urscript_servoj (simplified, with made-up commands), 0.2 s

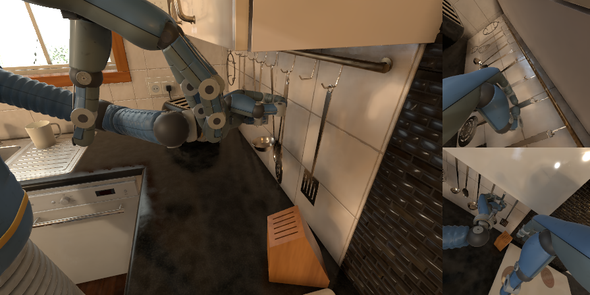R joints 152 40 45 113 -83 -57 63, 650 -239 480, 0 0 -100, 100 0 0, 154, tips 26 -17 196, 37 167 199, 7 168 200, -22 168 194. L joints 65 -2 116 66 -29 78 -7, 988 -37 420, 95 -31 1, -31 -95 10, 0, tips 29 -55 176, 33 -89 178, 11 -72 101, -18 -68 90. Torso joints 428. Camera 694 -569 611, 18 86 -48, 97 -22 -2
right: servoj([2.6490, 0.6984, 0.7811, 1.9745, -1.4403, -0.9927, 1.1068])
right: rq_move(0)
right: set_thumb([0.026, -0.017, 0.196])
right: set_index([0.037, 0.167, 0.199])
right: set_middle([0.007, 0.168, 0.200])
right: set_ring([-0.022, 0.168, 0.194])
left: servoj([1.1331, -0.0276, 2.0264, 1.1568, -0.5078, 1.3626, -0.1288])
left: rq_move(255)
left: set_thumb([0.029, -0.055, 0.176])
left: set_index([0.033, -0.089, 0.178])
left: set_middle([0.011, -0.072, 0.101])
left: set_ring([-0.018, -0.068, 0.090])
set_torso([0.428])

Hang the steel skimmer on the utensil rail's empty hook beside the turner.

left: servoj([1.1575, -0.0374, 2.0345, 1.1230, -0.4913, 1.3441, -0.1359])
left: set_thumb([0.031, -0.062, 0.174])
left: set_index([0.034, -0.084, 0.176])
left: set_middle([0.011, -0.072, 0.102])
